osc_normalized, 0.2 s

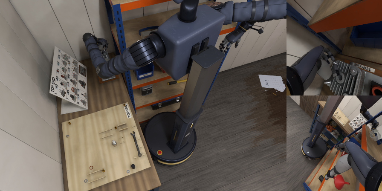R 17 -466 242, 0 0 -100, 13 99 0, 96, tips 15 -12 123, 21 106 124, 4 106 125, -13 107 122, -28 104 102. L 629 204 168, 1 -1 -100, -50 86 -1, 7, tips 18 -31 107, 19 -60 108, 6 -45 63, -10 -43 56, -22 -42 51. Base. Camera -428 561 1135, 46 -30 -83, -59 -81 -4

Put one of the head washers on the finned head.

[0.000, 0.000, 0.000, 0.000, 0.000, 0.000, -1.00, 0.000, 0.000, 0.000, 0.000, 0.000, 0.000, 0.000, 0.000, 0.000, 0.000, 0.000, 0.000, 0.000, 0.000, 0.000, 0.000, 0.000, 0.000, 0.000, 0.000, 0.000, 0.70, -0.002, 0.027, 0.003, -0.003, -0.027, 0.000, 0.000, 0.000, 0.000, 0.002, -0.001, 0.008, 0.000, 0.000, 0.000, 0.000, 0.000, 0.000]
